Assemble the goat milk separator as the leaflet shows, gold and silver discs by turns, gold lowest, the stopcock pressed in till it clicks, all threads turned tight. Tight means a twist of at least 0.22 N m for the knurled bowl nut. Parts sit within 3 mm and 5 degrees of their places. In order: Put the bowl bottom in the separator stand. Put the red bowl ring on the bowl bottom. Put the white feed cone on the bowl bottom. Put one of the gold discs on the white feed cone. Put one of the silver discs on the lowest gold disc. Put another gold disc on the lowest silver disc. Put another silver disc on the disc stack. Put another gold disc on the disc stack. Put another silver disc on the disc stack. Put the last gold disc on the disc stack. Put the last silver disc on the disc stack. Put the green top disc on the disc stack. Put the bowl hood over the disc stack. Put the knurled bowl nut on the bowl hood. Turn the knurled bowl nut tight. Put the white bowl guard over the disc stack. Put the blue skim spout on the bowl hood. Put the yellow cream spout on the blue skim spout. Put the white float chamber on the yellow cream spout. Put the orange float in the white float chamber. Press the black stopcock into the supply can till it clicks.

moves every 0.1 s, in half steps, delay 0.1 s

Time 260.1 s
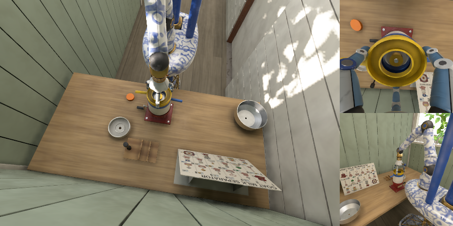C568 R498676349500600500581500442122t500430647i559534648m441534648e492557407

R500504500
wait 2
Rt500508501i490494501m510494501
Rt500501500i499500500m500500501
Rt500499500i501501500m499500500
Rt500498500i501501500m499501500
Rt500498500i502501500m499501500
Rt500498500m498501500
Rt500491500i507504500m492504500
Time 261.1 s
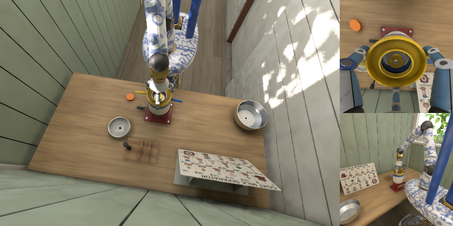C568 R498677348500600500581500442129t500427647i562536648m438536648e492557407

Ri507504500m493504500
Ri506503499m494504499
hold
hold
hold
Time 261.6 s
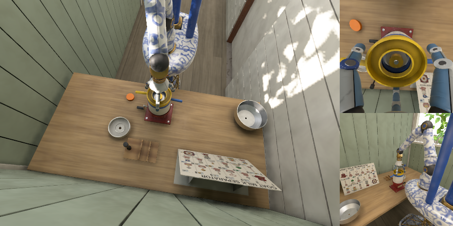C568 R498677348500600500581500442142t500419647i570540647m430541647e492557407

hold
Ri501500500
R500486500
R498460500
R488436495
R471420485
